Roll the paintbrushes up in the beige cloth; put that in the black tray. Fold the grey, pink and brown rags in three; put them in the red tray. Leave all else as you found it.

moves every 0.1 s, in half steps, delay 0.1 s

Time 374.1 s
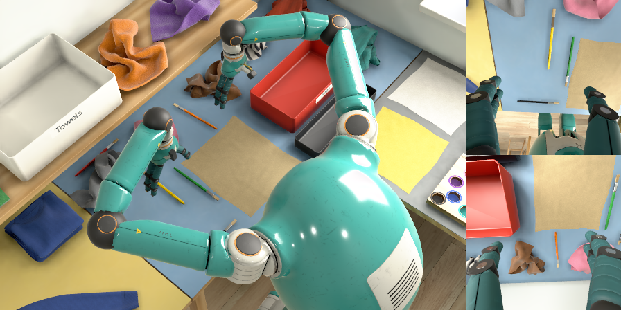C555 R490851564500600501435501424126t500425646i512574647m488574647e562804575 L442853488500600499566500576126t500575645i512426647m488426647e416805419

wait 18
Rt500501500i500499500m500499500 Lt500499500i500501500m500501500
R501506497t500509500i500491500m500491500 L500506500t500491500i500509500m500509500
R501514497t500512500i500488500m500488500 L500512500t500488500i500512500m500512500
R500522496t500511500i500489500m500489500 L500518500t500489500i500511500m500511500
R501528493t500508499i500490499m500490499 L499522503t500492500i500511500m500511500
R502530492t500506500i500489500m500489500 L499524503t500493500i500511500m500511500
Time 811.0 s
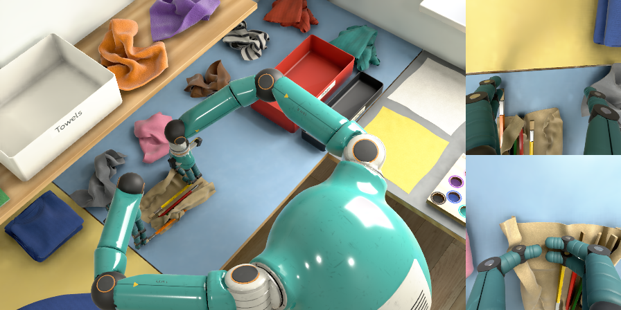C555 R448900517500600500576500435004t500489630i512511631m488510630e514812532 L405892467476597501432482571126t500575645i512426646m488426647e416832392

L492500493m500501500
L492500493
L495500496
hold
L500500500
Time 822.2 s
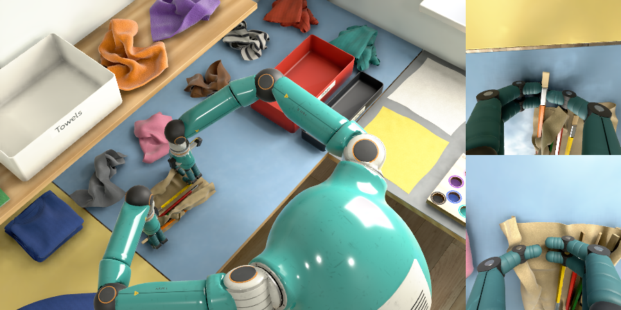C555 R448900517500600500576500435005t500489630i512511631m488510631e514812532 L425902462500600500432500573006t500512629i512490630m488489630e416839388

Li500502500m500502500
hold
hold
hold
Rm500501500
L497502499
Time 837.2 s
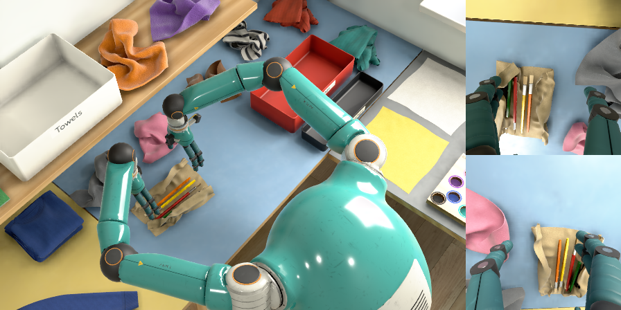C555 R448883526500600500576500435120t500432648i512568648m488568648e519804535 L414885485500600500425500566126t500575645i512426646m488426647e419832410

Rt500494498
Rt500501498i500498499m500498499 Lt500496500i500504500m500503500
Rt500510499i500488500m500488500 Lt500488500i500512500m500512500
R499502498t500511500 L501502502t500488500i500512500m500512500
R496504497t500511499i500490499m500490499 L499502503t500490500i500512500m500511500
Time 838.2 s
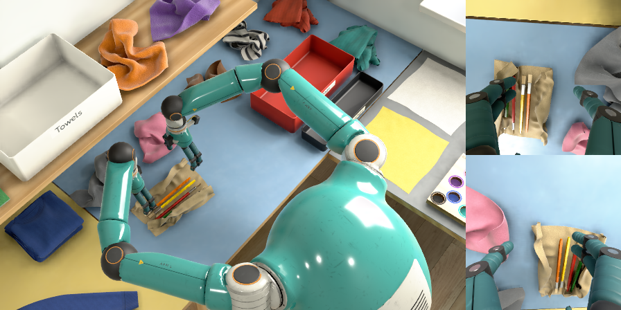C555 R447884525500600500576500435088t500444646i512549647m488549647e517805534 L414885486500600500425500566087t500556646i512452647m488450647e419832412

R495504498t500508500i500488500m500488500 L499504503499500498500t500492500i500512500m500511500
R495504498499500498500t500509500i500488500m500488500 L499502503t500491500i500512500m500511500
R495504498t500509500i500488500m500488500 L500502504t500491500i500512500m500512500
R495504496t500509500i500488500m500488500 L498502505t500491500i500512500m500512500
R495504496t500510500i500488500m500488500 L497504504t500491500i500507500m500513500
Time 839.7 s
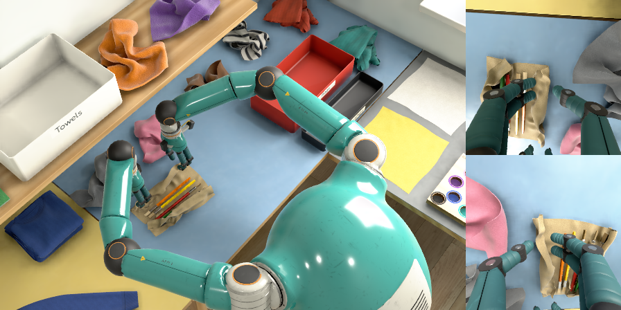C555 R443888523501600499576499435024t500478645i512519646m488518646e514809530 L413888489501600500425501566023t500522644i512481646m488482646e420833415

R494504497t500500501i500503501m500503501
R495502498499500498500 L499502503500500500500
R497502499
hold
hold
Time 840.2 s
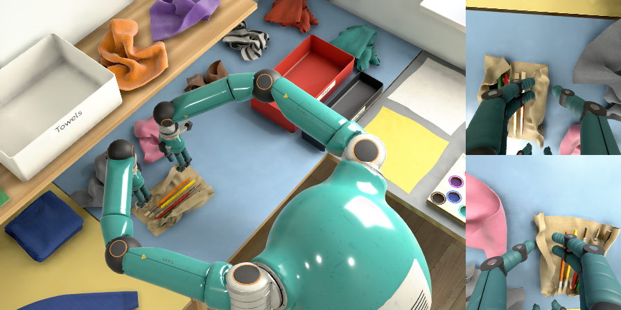C555 R442888523501600499576498435027t500477645i512521647m488521647e512810529 L413888489501600499424501565026t500522645i512479646m488479646e421833416

R500502500
L501502502
R500502500 L501504502
L500506500
R500502500
R500502500 L500504500
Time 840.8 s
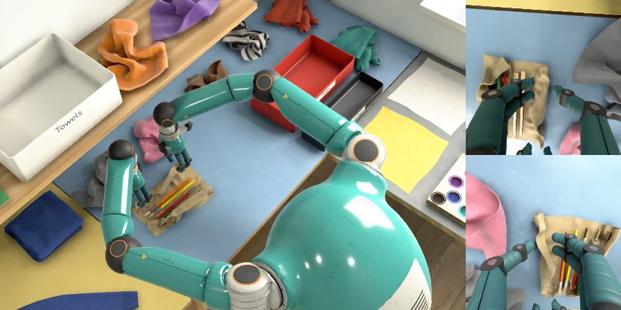C555 R442889523501600499576498435027t500477645i512521647m488521647e512810529 L413889490501600499424501565026t500522645i512479646m488479646e421834416

R500504500 L500506500
R500504500501500502500 L500506500
L500504500
R500500500 L500504500
L500504500
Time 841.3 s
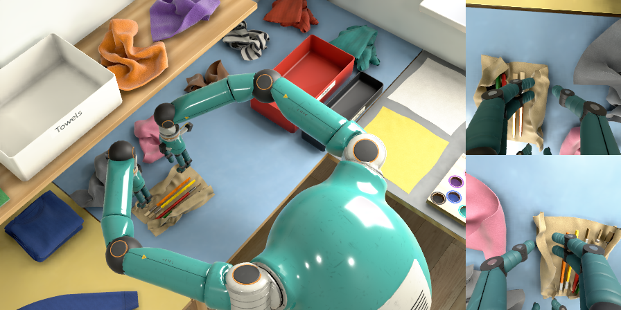C555 R442889523501600499576499435027t500477645i512521647m488521647e512810529 L413890490501600499424501565027t500522645i512479646m488479646e421834416

R500502500 L500504500
hold
hold
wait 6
R500504500 L500504500
R500510500 L500508500500502500500
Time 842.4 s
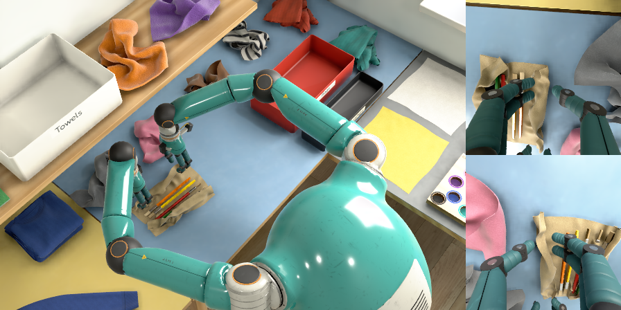C555 R442890523501600499576499435027t500477645i512521647m488521647e512811529 L413891490501600499424501565027t500522645i512479646m488479646e421835416

R502518499 L500516500
R502522499502500499500 L500518500
R501518497 L501516497
R499512498 L501510497
R500508500 L499506498
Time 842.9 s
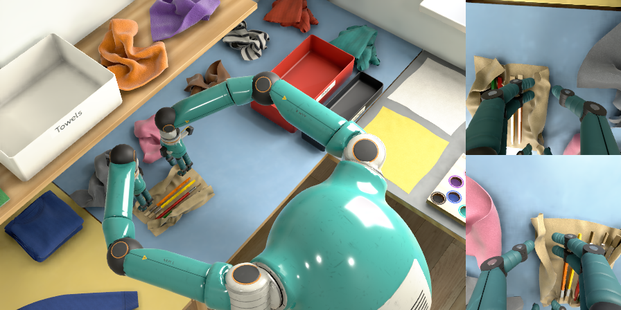C555 R442894522501600500576499435027t500477645i512521647m488521647e512813529 L413895489501600499425501566027t500522645i512479646m488479646e421836416

hold
hold
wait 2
R500502500499502498500 L500502500
R500504500 L500504500
R500506500 L500506500
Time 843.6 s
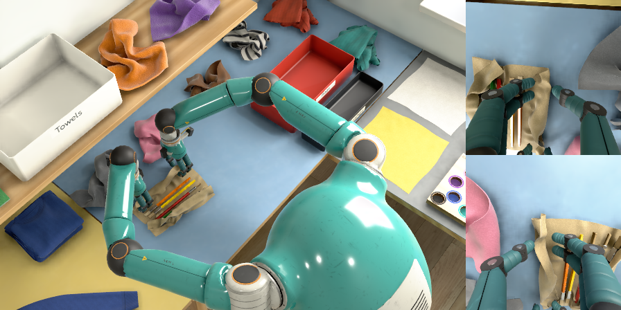C555 R442895522502600499575498434027t500477645i512521647m488521647e511814529 L413895489501600499425501566027t500522645i512479646m488479646e421837416

R500506500 L501506502
R500506500 L501508502
R500506500 L500508500
R500506500 L500506500
R500506500 L500506500
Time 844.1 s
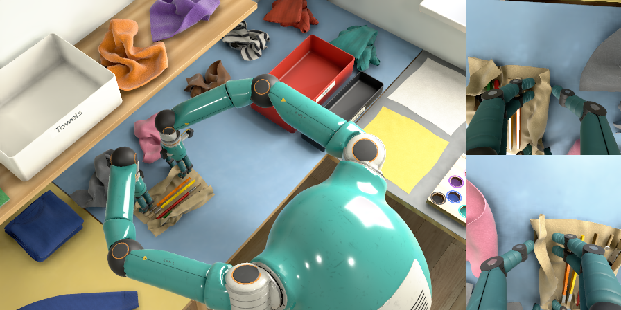C555 R442897522502600499575498434027t500477645i512521647m488521647e511815529 L413897489501600499425501566027t500522645i512479646m488479646e422838416

R500506500498500501500 L500506500
R500508500 L500508500
R500500500500500500500 L500500500
Li500499501
hold
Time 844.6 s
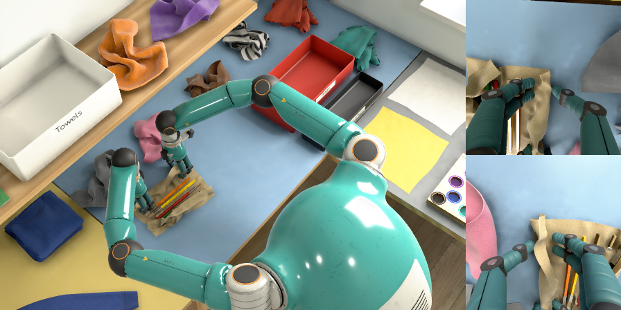C555 R442897522501600499575499434027t500478645i512521647m488521647e511815529 L413898489501600499425502566026t500522645i512479646m488479646e422838416

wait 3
L500502500i500499501
R502504499 L500504500
hold
R500506500 L500506500
hold
L500508500
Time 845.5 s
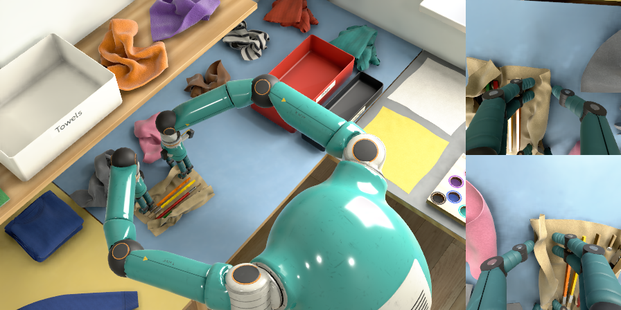C555 R442897522501600499575499434027t500478645i512522647m488521647e511815529 L413898489501600499425501566026t500522645i512479646m488479646e422838416

R502508499
hold
Rt500499501 Li500498501
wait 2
R500508500t500501500i500499500m500499500 Li500500501
Rt500505499i500497499m500497499 Lt500495499i500504499m500504499
Rt500508497i500494498m500494498 Lt500490497i500508498m500508498
R502506499t500513495i500490497m500490497 Lt500485494i500512496m500512496
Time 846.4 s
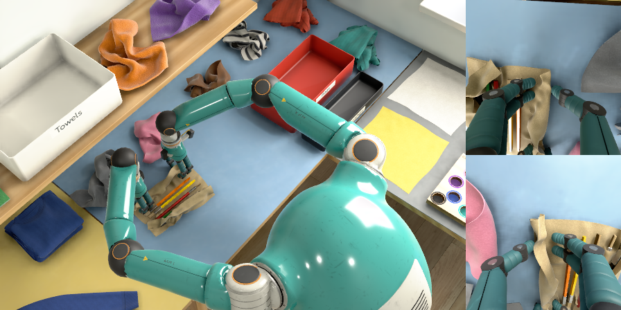C555 R442898522501600500575499434021t500480645i512519646m488519646e511815529 L413898489501600499425502566019t500518644i512482645m488482645e422838416

R502506499498500496500t500515495i500489497m500489497 L498506501500500500500t500487495i500511497m500510497
Lm500507498
R500504500i500494499m500494499 Lt500496500i500505500m500504500
R500504500t500502500i500496500 L501504502499500498500
R500506500t500500502i500498501m500498501
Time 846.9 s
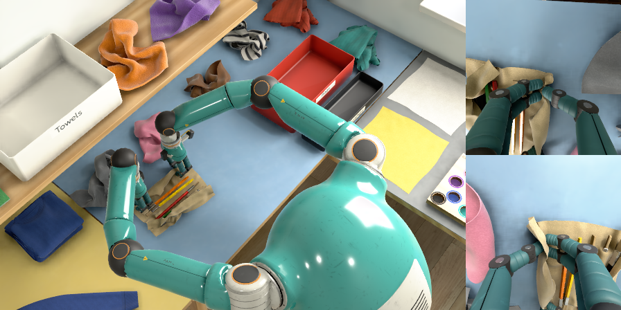C555 R442898522502600499575498434000t500494640i512508643m488508643e511816529 L413899489502600498425502566000t500507641i512492643m488491643e422838416

Rt500499502i500500501m500500501 L500506500t500499500m500502500
R498508501497500499500i500500501m500500501 Lt500499501i500501501
Rt500499501 L500508500t500500501m500501501
Rt500500501m500499501 Lt500497499i500503500m500503500
R500508500i500499501 Lt500496499
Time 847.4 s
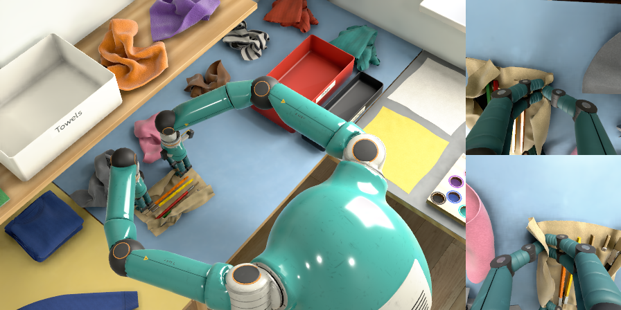C555 R442898522502600498575497434000t500494642i512508644m488508644e511816529 L413898489502600498425502566000t500507642i512493644m488492644e422838416

Rt500503499i500497500m500497500 L498508501499500498500t500494498i500505499m500505499
R498508501t500505498i500496499m500496499
R498508501499500498500t500507497i500494498m500494498 Lt500492497i500507498m500507498
Rt500507497m500493498 Lt500492496
Rt500508496i500493497m500493497 Lt500491496i500507497m500507497
Rt500509496m500493497 Lm500507497
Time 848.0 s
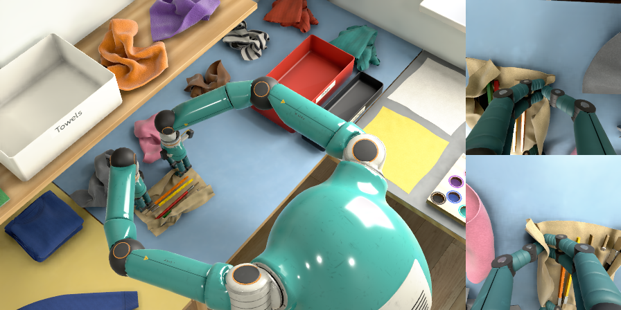C555 R442898522503600497575496434000t500494642i512507644m488507644e511816528 L413898489503600498425503566000t500506642i512494644m488493644e422838417

Ri500492497 L498508501497500499500
Rm500493497
Li500507498
Rm500492497
hold
Lm500508497
Li500507497
Lt500491496
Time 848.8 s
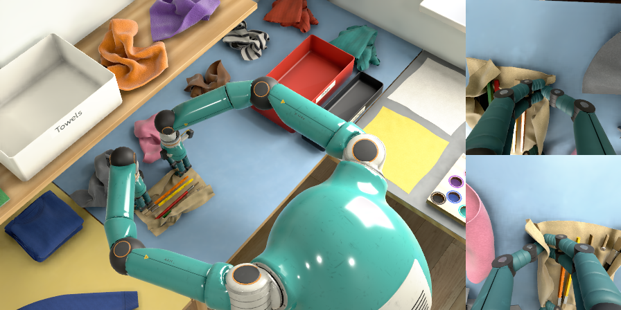C555 R442898522503600497575496434000t500495642i512507644m488506644e511816528 L413898489503600497425504566000t500505642i512495644m488494645e422838417

hold
R500506500 L500506500
R500500500 L500502500
R500494500 L502494499
R501484497 L504484498i500508497
R503476496 L503478496
R504474495 L504476495t500491496m500508497
R506476494 L507476496
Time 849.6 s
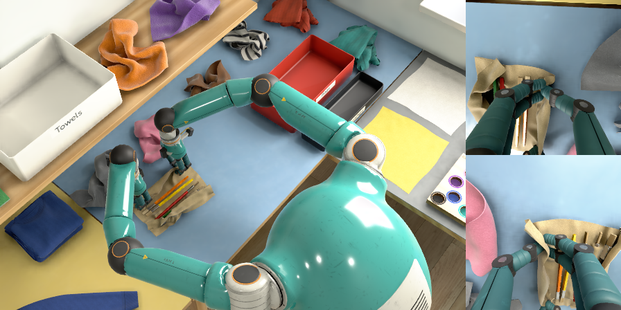C555 R443894522503600497575496434000t500495643i512506644m488506645e512813529 L414894489503600497425504566000t500505643i512496644m488494645e422836416

R507478492 L510478492
R510480490 L510480490t500490495m500509496
R512480489 L512480489i500508497
R512480489 L513480491
R512482489 L513480491
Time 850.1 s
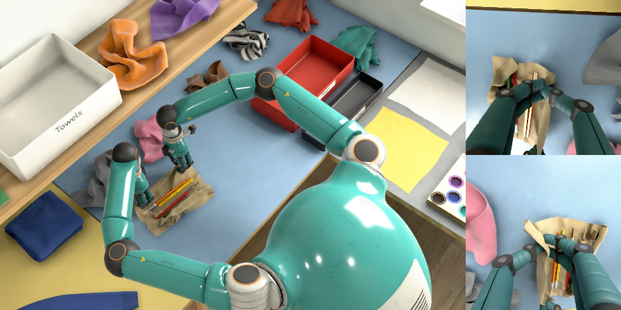C555 R445888519503600497575496434000t500495643i512506644m488506645e514808531 L417888486503600497425504566000t500504643i512497644m488494645e420834414

R512482489499500498500 L514482488
R512480489 L514482488
R512482489 L513482491
R510486492 L510484492
R506490494 L506490494
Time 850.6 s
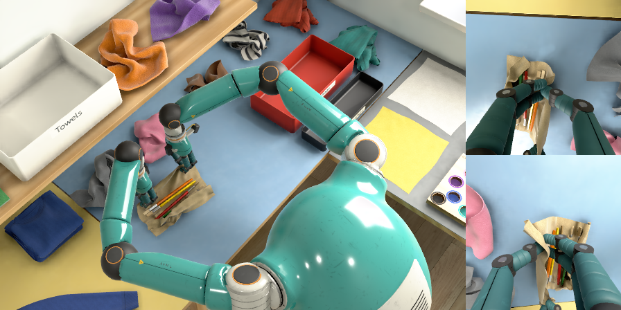C555 R448883516503600497575496434000t500495643i512506644m488506645e516804532 L420883484503600497425504566000t500504643i512497644m488494645e419832411

hold
R502500499
hold
hold
R500500500
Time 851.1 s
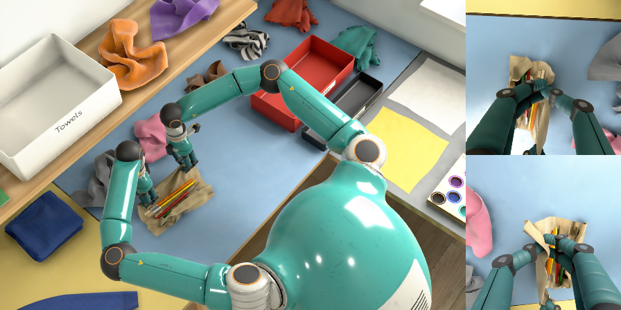C555 R449882516503600497575495434000t500495643i512506644m488506645e517804532 L421883483503600497425504566000t500504643i512497644m488494645e419831411

hold
hold
hold
hold
hold
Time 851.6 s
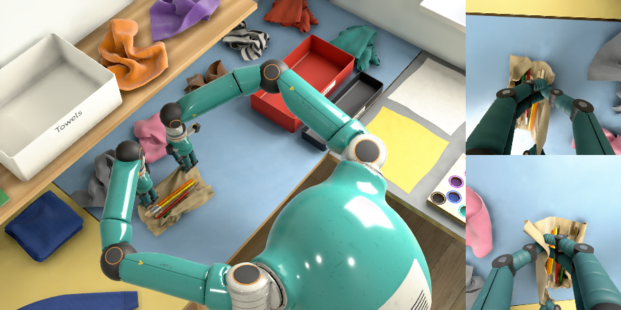C555 R449882516504600497575495434000t500495643i512506644m488506645e517804532 L421883483503600497425504566000t500504643i512497644m488494645e419832411

hold
hold
hold
hold
hold
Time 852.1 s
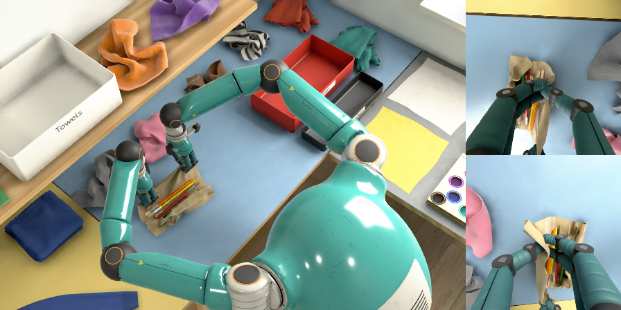C555 R449882516504600497575495434000t500495643i512506644m488506645e517804532 L421883483503600497425504566000t500504643i512497644m488494645e419832411

hold
R496504502 L497504504
R492508507 L492508507503498501500
R490512510 L486512512
R487514514501500502500 L483514514
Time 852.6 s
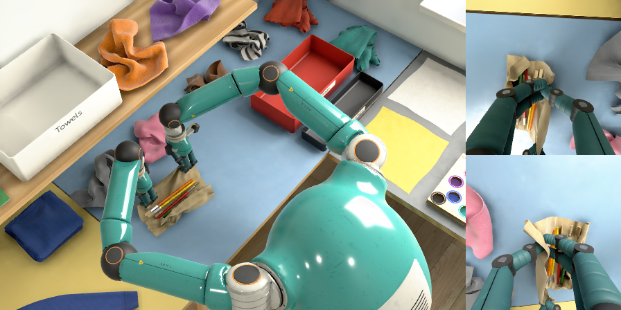C555 R447884517504600497575495434000t500495643i512506644m488506645e516806532 L419884485503600498424503565000t500504643i512497644m488494645e419832412

R485516515 L482514517501500502500
R485518515 L481514515502500504500
R484518513 L483516514
R486518512 L483520514503500501500
R488520511 L484522513
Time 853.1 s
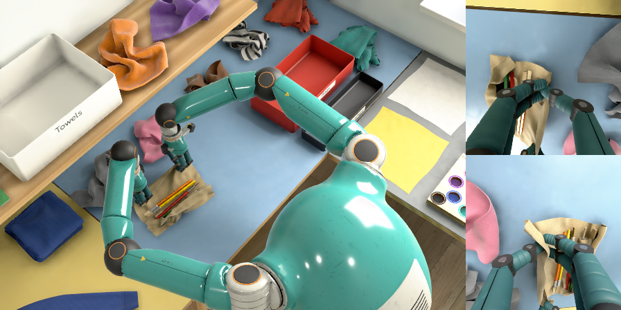C555 R443889521503600497575496434000t500495643i512506644m488506645e513810530 L414889489502600499424502565000t500504643i512497644m488494645e421834415

R489520508 L486522512
R490520508 L486522512
R490520508 L486522512
R492518507 L490518510
R494512506 L492512507
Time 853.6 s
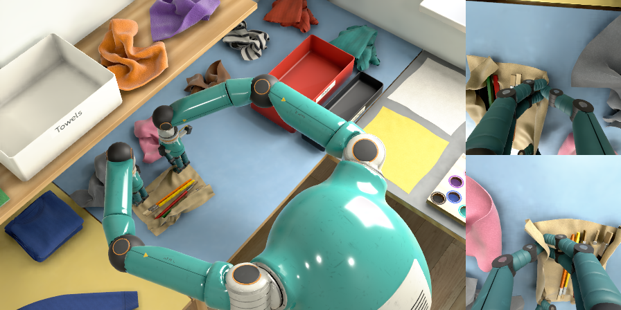C555 R441894523503600497575496434000t500495643i512506644m488506645e510815528 L411895492502600500424501565000t500504643i512497644m488494645e422836419

L495506503
hold
hold
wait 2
Lt500494497i500503498m500506497
Lt500506501i500492501m500495500
